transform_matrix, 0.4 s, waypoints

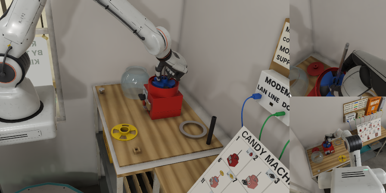R 671 86 189, -8 40 -91, 98 18 0, 14, tips 23 42 176, 22 91 178, 10 64 89, -15 61 79, -31 59 72. Base. Camera 248 -882 701, 28 81 -51, 95 -30 5
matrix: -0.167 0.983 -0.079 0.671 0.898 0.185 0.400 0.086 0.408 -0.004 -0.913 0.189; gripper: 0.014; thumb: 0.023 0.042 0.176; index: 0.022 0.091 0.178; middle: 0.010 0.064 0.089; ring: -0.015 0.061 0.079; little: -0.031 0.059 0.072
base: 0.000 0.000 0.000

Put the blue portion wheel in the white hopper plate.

matrix: -0.171 0.983 -0.073 0.671 0.899 0.186 0.397 0.086 0.403 0.002 -0.915 0.163; gripper: 0.000; thumb: 0.024 0.059 0.172; index: 0.024 0.074 0.173
